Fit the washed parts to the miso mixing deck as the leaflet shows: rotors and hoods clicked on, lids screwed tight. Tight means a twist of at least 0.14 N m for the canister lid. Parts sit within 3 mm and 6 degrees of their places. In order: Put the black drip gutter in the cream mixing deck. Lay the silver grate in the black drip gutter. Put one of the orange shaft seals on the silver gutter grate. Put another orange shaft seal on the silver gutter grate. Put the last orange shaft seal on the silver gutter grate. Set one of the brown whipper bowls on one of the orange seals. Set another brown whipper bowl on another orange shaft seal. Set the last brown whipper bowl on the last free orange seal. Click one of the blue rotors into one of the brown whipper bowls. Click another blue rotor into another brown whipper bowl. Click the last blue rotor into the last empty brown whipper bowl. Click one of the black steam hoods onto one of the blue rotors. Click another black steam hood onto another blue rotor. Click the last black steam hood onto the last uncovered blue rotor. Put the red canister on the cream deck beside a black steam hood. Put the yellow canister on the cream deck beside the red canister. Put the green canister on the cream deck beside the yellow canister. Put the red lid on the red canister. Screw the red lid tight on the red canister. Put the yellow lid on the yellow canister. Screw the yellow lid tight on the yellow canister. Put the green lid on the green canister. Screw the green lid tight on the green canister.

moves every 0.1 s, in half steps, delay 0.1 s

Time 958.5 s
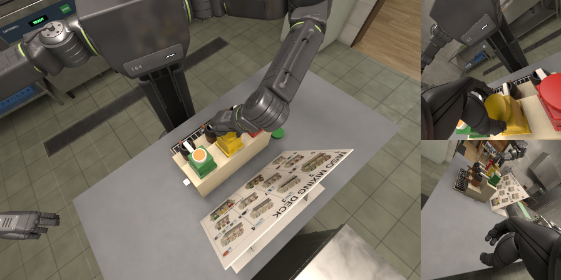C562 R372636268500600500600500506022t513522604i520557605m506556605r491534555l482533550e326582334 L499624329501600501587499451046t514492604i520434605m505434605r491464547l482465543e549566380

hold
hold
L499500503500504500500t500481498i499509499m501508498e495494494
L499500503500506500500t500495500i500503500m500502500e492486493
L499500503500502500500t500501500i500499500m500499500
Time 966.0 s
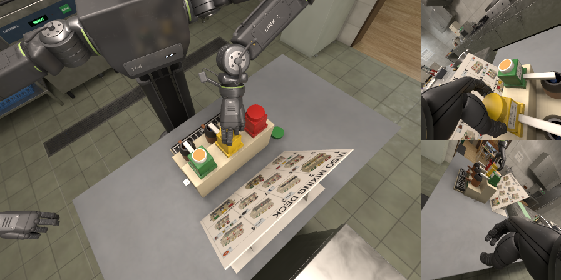C562 R372636268500600500600500506022t513522604i520557605m506556605r491534555l482533550e326581334 L499625329500600503496497600056t513495605i520427605m505426605r492466555l482467549e553553398

L498496501496364497500e398428385
L498496501498364496500e362396390
L501496502499364494500e333386402
L504496503499364494500e327402421
L502496504499394494500e369436447
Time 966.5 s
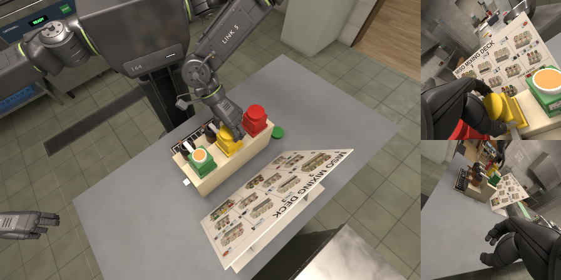C562 R372636268500600500600500506022t513522604i520557605m506556605r491534555l482533550e326581334 L498626329498600501422498562056t513495605i520427605m506426605r492466555l482467550e533538377

L502494504498434496500
L502496504
hold
hold
hold
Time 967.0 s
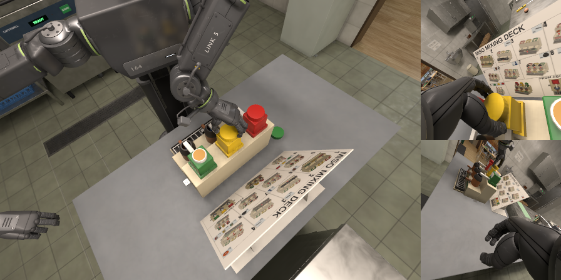C562 R372636268500600500600500506022t513522604i520557605m506556605r491534555l482533550e326581334 L499625329500600500402500519056t513495605i520426605m505427605r492466555l482467550e517531371

L499500503500508500500t500497500i500504500m500504500
L501500502500522500500t500496500i500505500m500505500
L504500503500562500500t500496500i500505500m500500499
L502500504500602500500t500496500i501500500m500499500
L500500504501632502500t500499500i500501500m500501500e615532570
